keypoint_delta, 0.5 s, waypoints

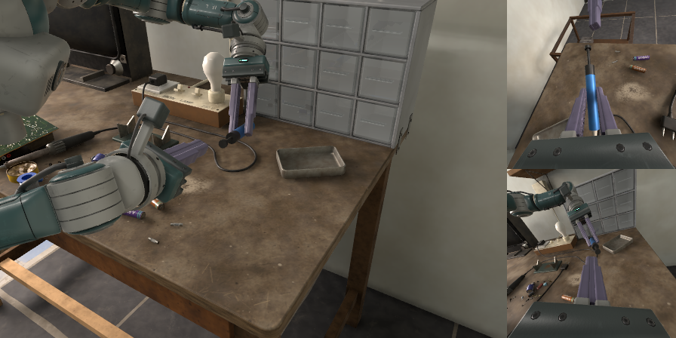R -86 285 519, 34 26 90, 83 37 -42, 0. L -28 322 657, -9 69 -72, -96 13 24, 18. Camera 1189, -1 53 85, 100 1 0

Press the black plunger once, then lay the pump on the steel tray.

R504503511501500500501499500 L499497503505497498470501503
